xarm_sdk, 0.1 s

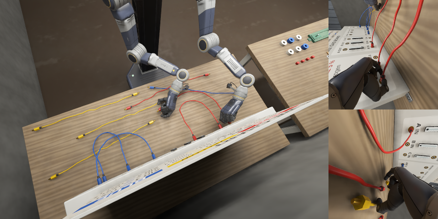R 512 -162 7, -10 -76 -64, 99 -13 0, 40, tips 13 10 116, 15 85 118, 7 44 73, -10 40 63, -22 40 57. L 737 154 71, 77 0 -64, 0 100 0, 3, tips 19 -35 107, 19 -59 108, 7 -46 62, -10 -43 56, -22 -41 51. Base. Camera 742 -316 868, -24 20 -95, 39 92 9
right.set_servo_cartesian([511.9, -161.6, 6.9, -179.9, 50.3, 82.6])
right.set_gripper_position(351)
right.move_thumb(13.3, 9.7, 116.5)
right.move_index(14.7, 84.8, 117.9)
right.move_middle(6.6, 43.8, 73.2)
right.move_ring(-9.7, 39.8, 62.9)
right.move_little(-22.0, 39.8, 57.1)
left.set_servo_cartesian([736.8, 153.7, 70.6, -180.0, 50.1, -179.9])
left.set_gripper_position(24)
left.move_thumb(18.5, -34.5, 106.7)
left.move_index(18.6, -58.7, 107.6)
left.move_middle(6.6, -45.8, 62.1)
left.move_ring(-9.9, -43.3, 55.9)
left.move_little(-22.3, -41.5, 50.8)
base.move(0.0, 0.0, 0.0)

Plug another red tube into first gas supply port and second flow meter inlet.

right.set_servo_cartesian([506.9, -160.9, 7.4, -179.8, 50.4, 82.7])
right.set_gripper_position(377)
right.move_thumb(12.6, 7.3, 118.2)
right.move_index(14.7, 85.3, 118.5)
right.move_middle(6.6, 43.8, 74.2)
right.move_ring(-9.8, 39.9, 64.8)
right.move_little(-21.0, 39.8, 59.1)
left.set_servo_cartesian([741.2, 155.4, 71.7, -180.0, 50.3, -179.6])
left.set_gripper_position(0)
left.move_thumb(19.0, -60.5, 87.7)
left.move_index(24.6, -33.9, 88.2)
left.move_middle(6.6, -45.7, 62.2)
left.move_ring(-10.0, -43.4, 55.9)
left.move_little(-21.9, -41.4, 50.9)
base.move(0.1, 0.0, 0.0)
